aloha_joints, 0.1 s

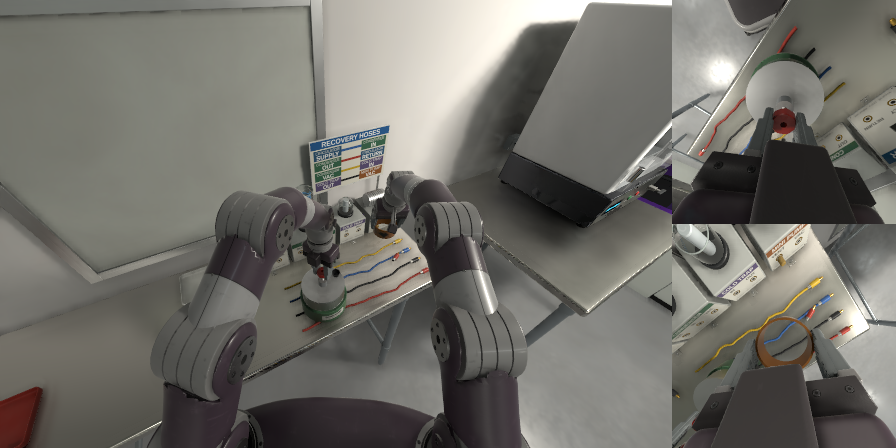R joints -4 46 11 58 0 46 0, 661 -146 227, 32 2 -95, 7 -100 0, 76. L joints -17 34 16 85 1 46 166, 491 58 178, -1 -1 -100, 50 87 -1, 31. Torso joints 826. Base. Camera 27 2 817, 73 2 -69, 3 -100 0
[-0.290, 0.588, 0.282, 1.478, 0.015, 0.800, 2.902, 0.33, -0.073, 0.809, 0.201, 1.004, -0.001, 0.796, 0.005, 0.81, 0.826, 0.000, 0.000, 0.000]

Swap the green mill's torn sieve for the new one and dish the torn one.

[-0.290, 0.603, 0.290, 1.474, 0.015, 0.780, 2.902, 0.00, -0.073, 0.809, 0.200, 1.004, -0.001, 0.797, 0.005, 0.71, 0.826, 0.000, 0.000, 0.000]
